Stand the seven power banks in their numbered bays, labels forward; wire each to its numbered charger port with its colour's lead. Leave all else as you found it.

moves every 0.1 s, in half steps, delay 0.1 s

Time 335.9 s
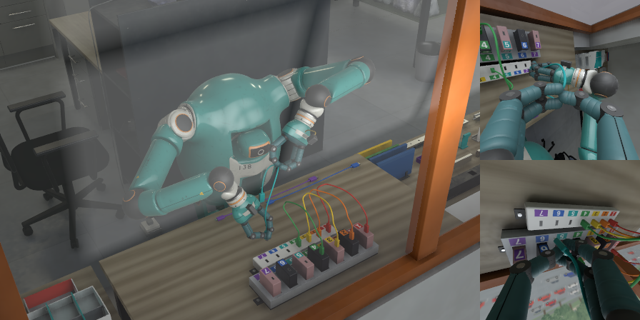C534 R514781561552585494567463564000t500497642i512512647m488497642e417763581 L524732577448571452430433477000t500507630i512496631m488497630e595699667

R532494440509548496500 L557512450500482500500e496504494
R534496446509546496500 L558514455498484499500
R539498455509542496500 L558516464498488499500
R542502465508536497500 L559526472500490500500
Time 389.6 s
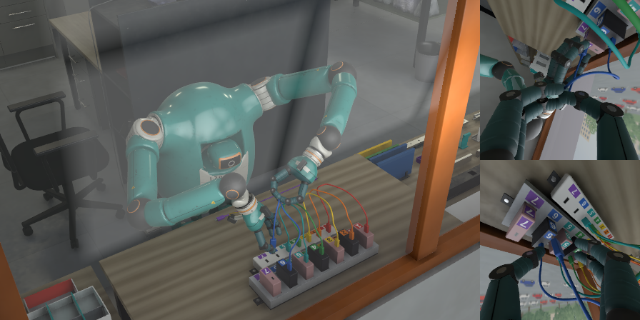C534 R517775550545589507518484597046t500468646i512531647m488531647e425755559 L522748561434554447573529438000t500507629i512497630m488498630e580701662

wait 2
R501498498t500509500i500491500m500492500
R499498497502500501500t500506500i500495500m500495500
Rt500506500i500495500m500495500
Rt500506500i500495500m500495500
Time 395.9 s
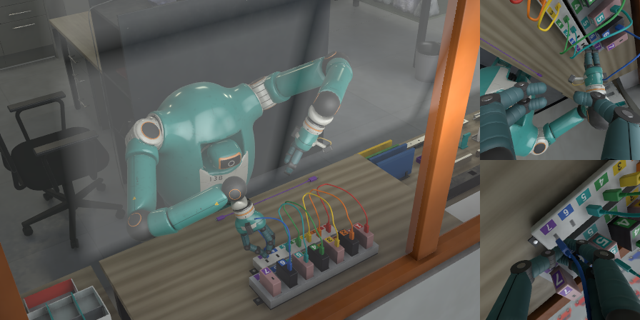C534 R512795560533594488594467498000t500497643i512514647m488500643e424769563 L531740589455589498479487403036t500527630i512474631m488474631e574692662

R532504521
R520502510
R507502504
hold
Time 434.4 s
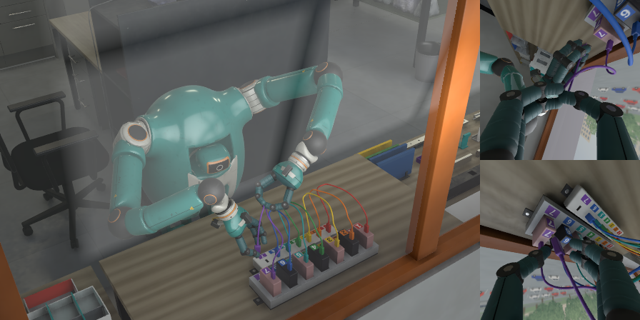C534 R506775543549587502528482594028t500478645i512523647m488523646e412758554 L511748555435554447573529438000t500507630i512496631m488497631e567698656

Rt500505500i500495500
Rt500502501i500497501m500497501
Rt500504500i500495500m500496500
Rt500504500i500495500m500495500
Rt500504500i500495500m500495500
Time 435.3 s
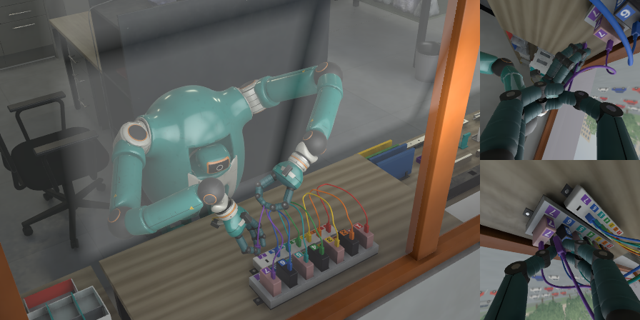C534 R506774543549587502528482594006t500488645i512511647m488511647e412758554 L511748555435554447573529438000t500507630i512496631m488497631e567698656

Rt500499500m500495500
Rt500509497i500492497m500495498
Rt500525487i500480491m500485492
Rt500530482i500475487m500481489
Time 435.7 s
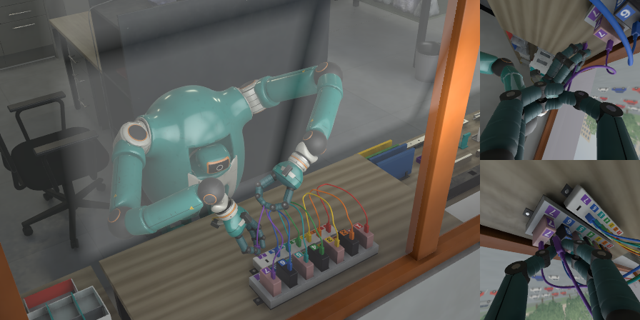C534 R506774543549587502528482594003t500489646i512510647m488507647e412758554 L511748555435554447573529438000t500507630i512496631m488497631e567698656

Ri500473485
Rt500526483m500484491
Rt500526483i500472485m500484491
Rt500527482i500471484
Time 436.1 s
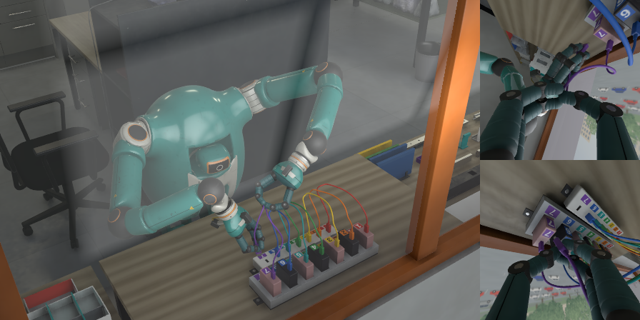C534 R506774543549587502528482594000t500494643i512511647m488500643e412758554 L511748555435554447573529438000t500507630i512496631m488497631e567698656

Rm500484490
Rt500528480i500470483m500484490 Lt500488491i500511493
Rt500529480i500469483m500483490 Lt500495494i500503496m500502496
Rt500529479i500469482m500483489 Lt500510500i500489499m500488499
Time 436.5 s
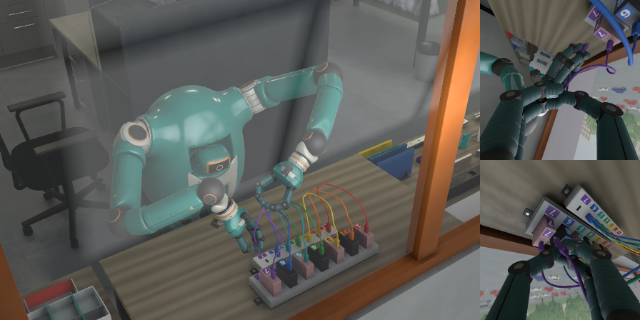C534 R506774543549587502528482594000t500494643i512511647m488499643e412758554 L511748555435554448573529438000t500507630i512496631m488497631e567698656

Rt500530479i500468482m500483489 Lt500519500i500479500m500479500
Rt500530478i500467481 Lt500522501i500477501m500478501
Rm500482489 Lt500514501i500485501
Rt500531477i500466480m500482488 Lt500505500m500493500
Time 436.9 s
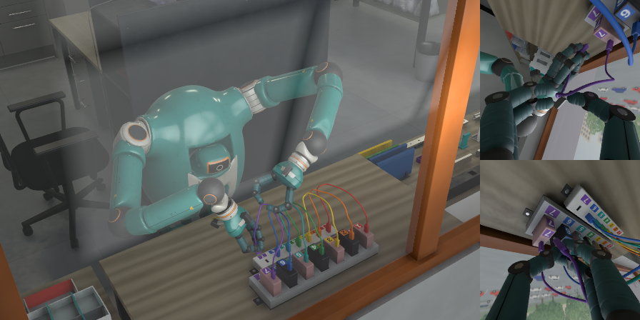C534 R506774543549587502528482594000t500495643i512511648m488498642e412758554 L511748555434554447573529438030t500525630i512478630m488478630e567698656

Rm500481488
Rt500532476i500465479m500481487
hold
hold
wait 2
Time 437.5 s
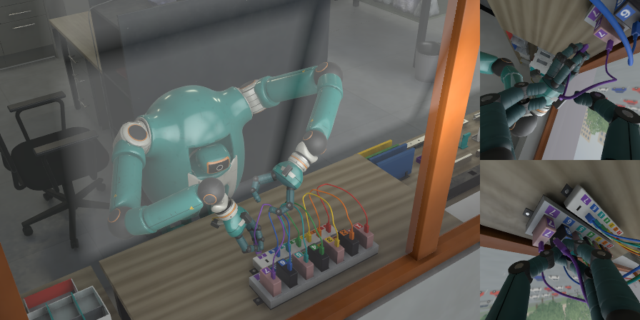C534 R506774543549587502528482594000t500495643i512511648m488497642e412758554 L511748555435554447573529438036t500527630i512474631m488474630e567698656

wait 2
L502500501
R498500499500502500500 L505498503
R496502503503506499500 L512490508
R492504507504512500500 L519484516
R483506512507524499500 L528476525501502498500e507482530
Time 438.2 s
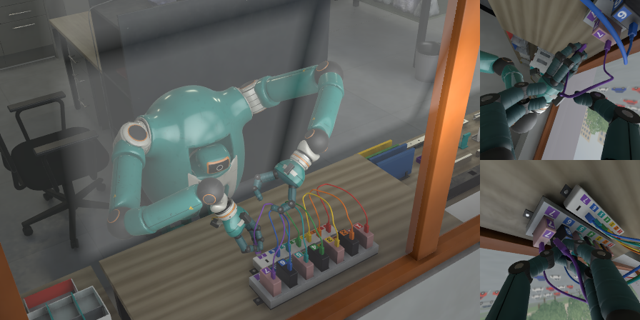C534 R505775543550587501533480592000t500495643i512511648m488497642e411759554 L514746557434554447573529438036t500527630i512474631m488474630e568697658

R475508519512536499500 L535470533499504497500e510484534
R470508523515542501500 L530474542496512494500e512490533
R469510525515546501500 L522482549496522487500
R471520526518550500500 L512498556495534479500
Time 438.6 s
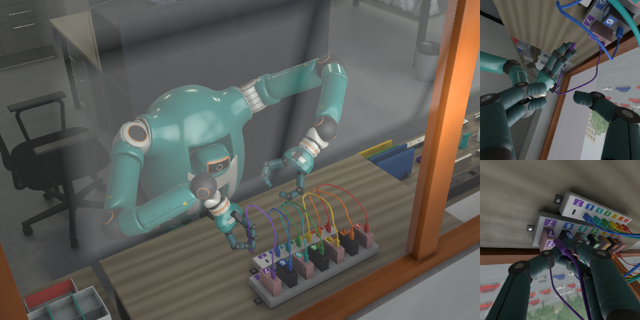C534 R500776547549587495555473579000t500495643i512511648m488497642e407761555 L520741564433556451570525433036t500527630i512474631m488474630e570695664

R476516521518550500500 L501498561491546473500
R488526514518548500500e501526507 L497504563490550470500
R500534509518548500500 L496506565489552468500
R506540505518550500500 L493508566489552468500
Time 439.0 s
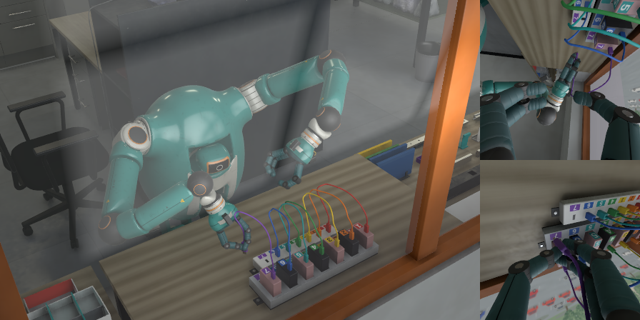C534 R496783551545588488582464544000t500495643i512511648m488497642e404767556 L520742580433569473542505409036t500527630i512474631m488474630e571693669

R513540502518550500500 L493504568489552468500
R518544505517544502500 L493506568489552468500e491478513
R523540507513540500500 L493506566491552469500e487476516
R533528514509530500500 L494506560492548471500
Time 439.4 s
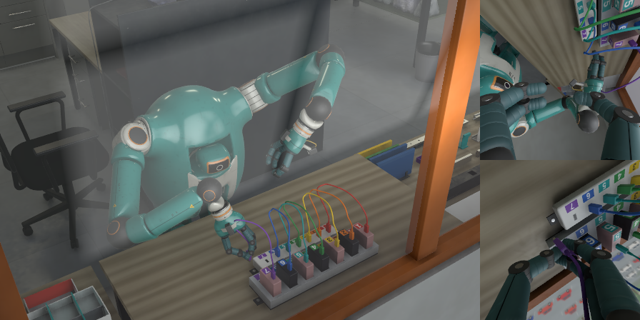C534 R499790552541590484591461513000t500495643i512511648m488497642e408772558 L519743594443581488508492401036t500527630i512474631m488474630e570690672

R541524525506520501500 L494510551492540476500
R548508529503510499500 L495500536493528483500
R545508530 L497502523498516490500
R532504521 L499502511500508496500
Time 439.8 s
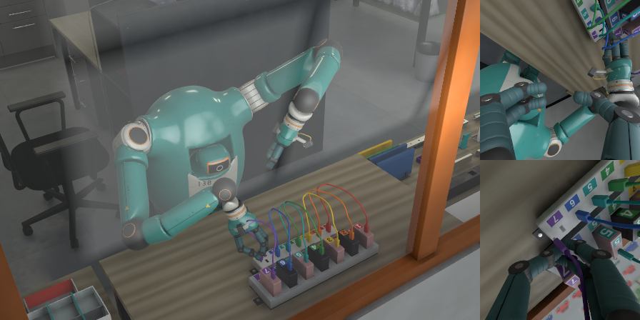C534 R508795557538591483592461499000t500495643i512511648m488497642e418775560 L518745604455589498480487403036t500527630i512474631m488474630e569687675

R519504512 L499500502
R509502505
hold
hold
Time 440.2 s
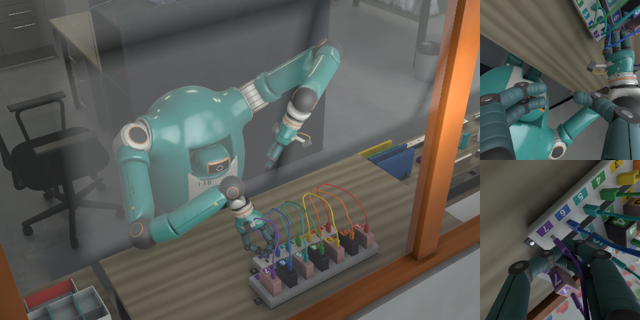C534 R512795560538591483592461500000t500495643i512511648m488497642e423775561 L518745605456590499478488403036t500527630i512474631m488474630e569686675

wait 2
R498504499502498496500
R498506499504498496500
R499508497504498496500
R499510497504496496500
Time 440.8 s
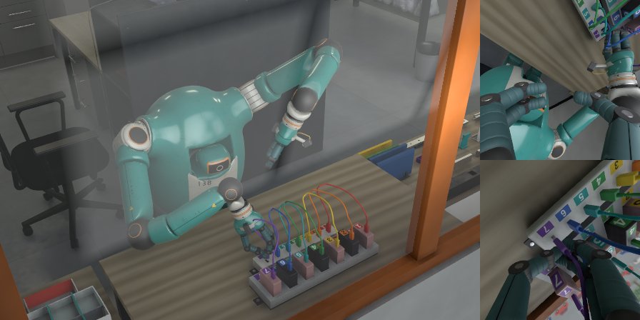C534 R512796560540590484591459500000t500495643i512511648m488497642e421776561 L518745605456590499478488403036t500527630i512474631m488474630e569686675

R498510499
R498508499501500498500
R500508500
hold
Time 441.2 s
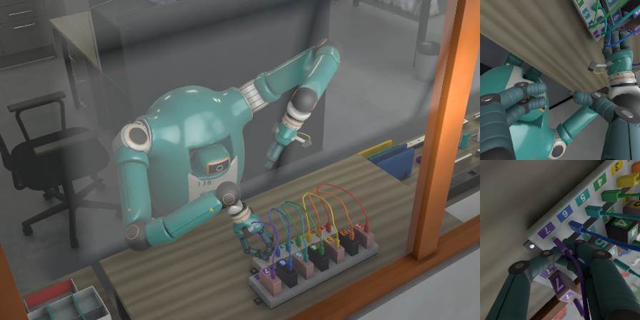C534 R511798559543589487590457500000t500496643i512511648m488497642e419778562 L518745605456590499478488403036t500527630i512474631m488474630e569686675

hold
R500504500
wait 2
R500508500
R498514499503500499500
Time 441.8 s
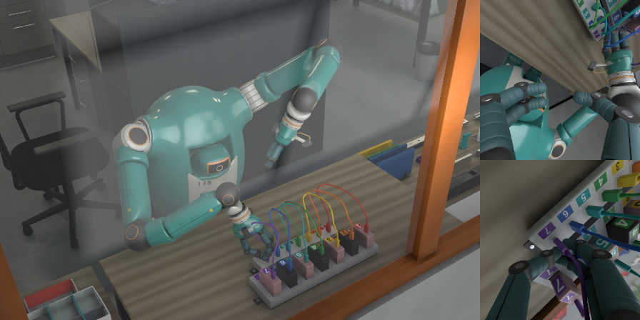C534 R511798559543589487590457500000t500496642i512512648m488497642e419778562 L518745605456590499478488403036t500527630i512474631m488474630e569686675

R499520497
R499524497501500498500
R498528499502500496500
R499530497
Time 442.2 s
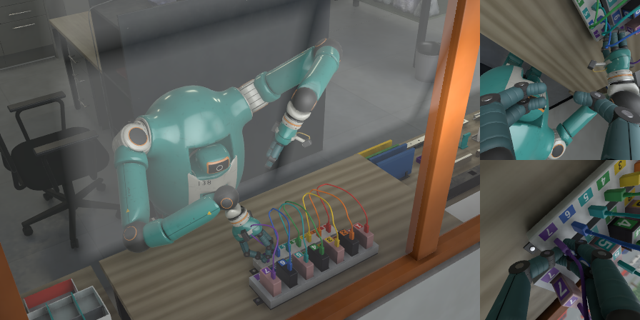C534 R511800559545588488589454500000t500497642i512513648m488497642e418780563 L518745605456590499478488403036t500527630i512474631m488474630e569686675

R501534498502500501500
R504534497504500502500t500527479i500461478m500483489
hold
hold
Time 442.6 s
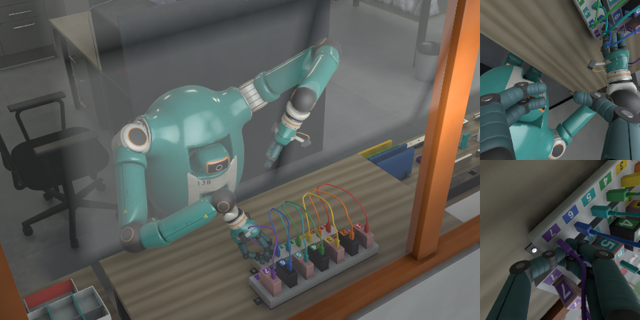C534 R510801559547587489588452500000t500501639i512516649m488495640e415781563 L517745605456590499478488403036t500527630i512474631m488474630e569686675

R505528498t500525482m500485490 L504500497
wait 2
R505526498
R505522498
R505518498
R505512498
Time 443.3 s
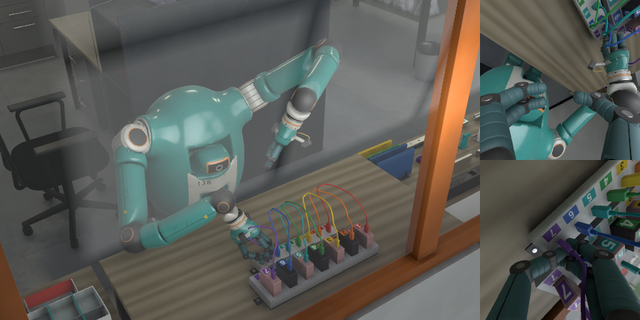C534 R510802559547588490588453500000t500501639i512516649m488494639e415781563 L517745605456590499478488403036t500527630i512474631m488474630e569687675

R504506500
R504502500t500524482i500462479m500486491
R504500500t500515490i500470484m500495497
R504500500t500494501i500490493m500513504
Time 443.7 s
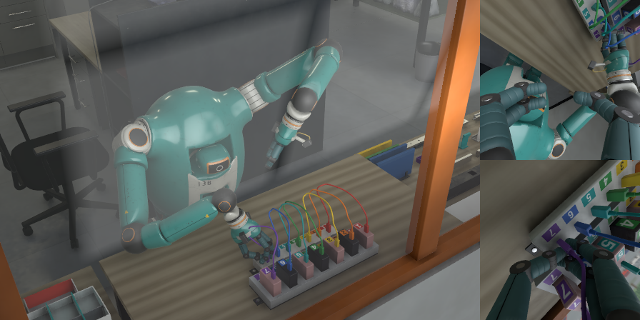C534 R511801559546588490589454500000t500500639i512515649m488494639e416781563 L518745605456590499478488403036t500527630i512474631m488474630e569687675

Rt500479506i500505498m500526507
R503500499t500477506i500508498m500528507
R500496500t500479506i500508499m500530507
R497492501m500513502
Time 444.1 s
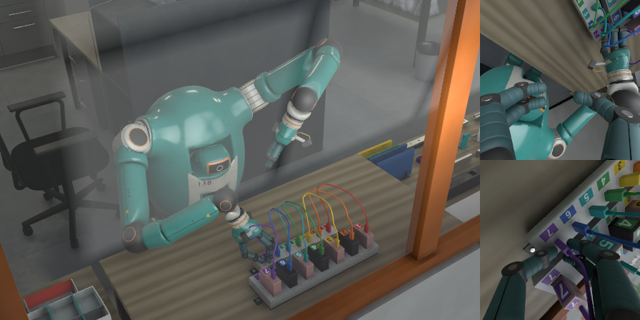C534 R511800559546588490589454499020t500484644i512521647m488520647e417780563 L518745605456590498478487403036t500527630i512474631m488474630e569686675

R496490503500500500500t500491502i500501500m500503500
R496482507t500492502m500498500
R493474519t500497501
R489468530t500497500i500503500m500503500
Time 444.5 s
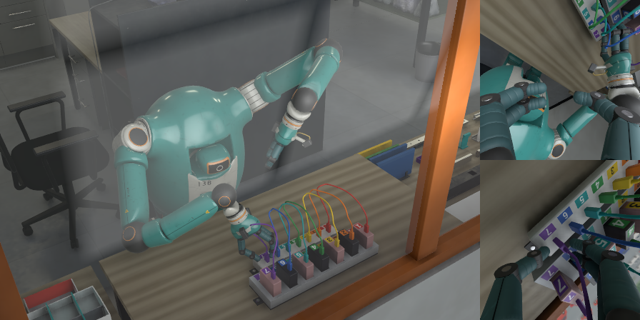C534 R510796561546588489589453500031t500474646i512522646m488523647e417779562 L518745605456590499478488403036t500527630i512474631m488474630e569686675

R483468547i500504500
R479470563
R476472573e502478492
R471474575501496503500e496458482
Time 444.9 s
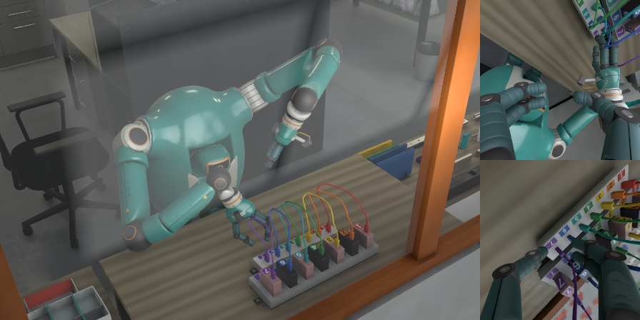C534 R506789574546588489588453500036t500473646i512526647m488526647e418776561 L518745605456590499478488403036t500527630i512474631m488474630e569686675

R459474558499490506500e484442474
R445476537496486512500t500496500i500504500m500504500e471436469
R432472510495480515500t500495500i500505500m500505500e454434472
R421472487494474517500e434426476
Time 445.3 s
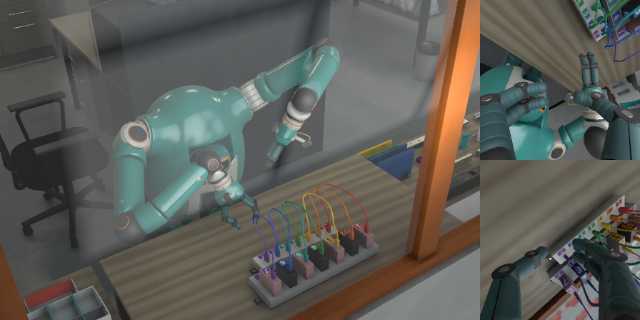C534 R496784583542590490591459508040t500471646i512528647m488528647e415766556 L518745605456590499478488403036t500527630i512474631m488474630e569686675

R413470472492468521500e421430483
R410468466493468523500
R411468464493468523500e420440502
R416472467492470521500e419434509
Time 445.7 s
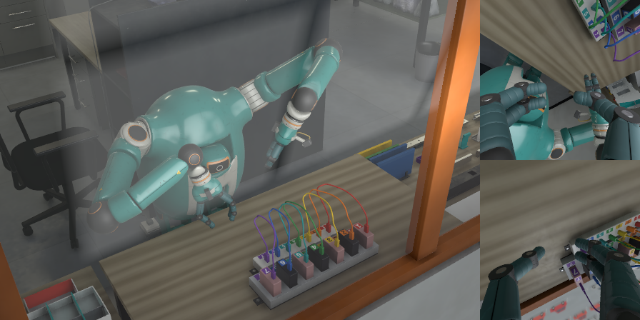C534 R474776576528596493591476534046t500468646i512531647m488531647e394748553 L518745605456590499478488403036t500527630i512474631m488474630e569686675

R428474470494474517500e434448511
R441482475495480515500
R462488483496486512500
R478490491496492507500
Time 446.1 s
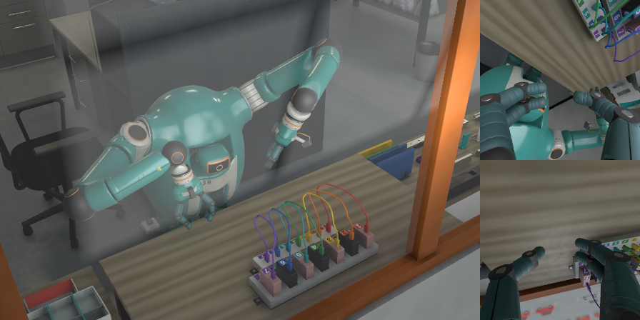C534 R461772571519598493586487548046t500468646i512531647m488531647e384741555 L518745605456590499478488403036t500527630i512474631m488474630e569686675

R489496495
hold
hold
hold
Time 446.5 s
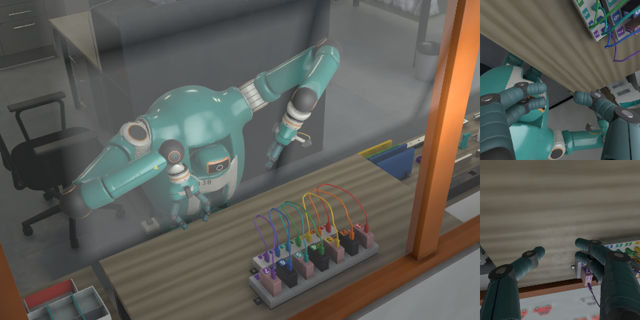C534 R459771570517598492586489551046t500468646i512531647m488531647e381739556 L518745605456590499478488403036t500527630i512474631m488474630e569686675

hold
hold
hold
hold
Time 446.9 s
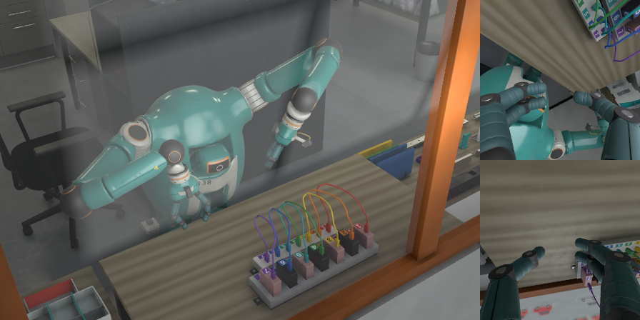C534 R459771570517598492586489550046t500468646i512531647m488531647e381740556 L518745605456590499478488403036t500527630i512474631m488474630e569686675

hold
hold
hold
hold
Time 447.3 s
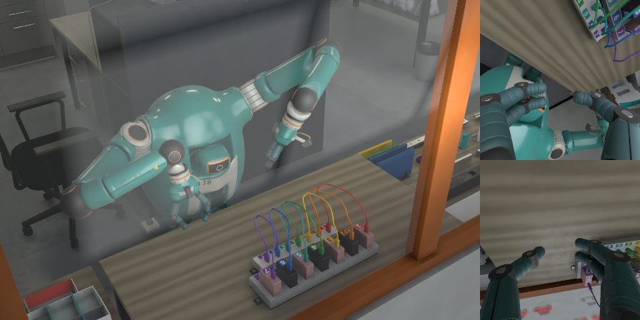C534 R459771570517598492586489550046t500468646i512531647m488531647e382740556 L518745605456590499478488403036t500527630i512474631m488474630e569686675

done
